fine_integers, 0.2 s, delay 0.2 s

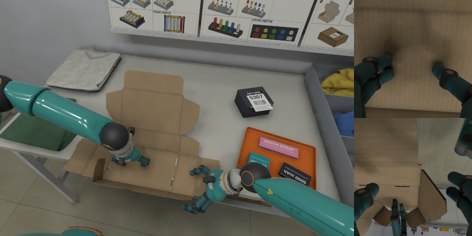R 379 -202 834, 5 64 -77, -100 -2 -8, 94, tips 0 -56 146, 12 55 147, -12 55 147. L 441 17 821, 21 4 -98, 1 -100 -3, 53, tips 0 35 146, 12 -36 147, -12 -34 146. Base. Camera 125 -212 1477, 64 14 -76, 20 -98 -1
37888,-20181,83361,-18400,17592,5829,9436,0,-5647,14554,1151,5498,14688,-1152,5501,14706,44058,1742,82125,-30897,-83,-3253,5311,0,3520,14561,1151,-3559,14667,-1152,-3443,14646,0,0,0

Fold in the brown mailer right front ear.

38175,-19944,83479,-18403,17637,5893,9481,0,-5617,14548,1151,5483,14682,-1152,5485,14699,44045,2007,80963,-30747,-124,-3150,6116,0,4118,14662,1151,-3547,14674,-1152,-3789,14742,5,-4,-3
